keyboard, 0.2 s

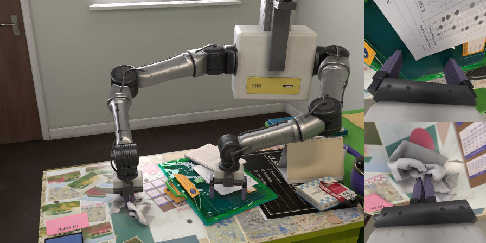R -176 769 1064, 1 100 0, 99 -1 14, 4. L 155 760 1097, 1 100 0, 99 -1 -12, 94. Base. Camera 1549, 0 41 91, 100 0 0

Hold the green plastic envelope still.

R> r23 w2 x1
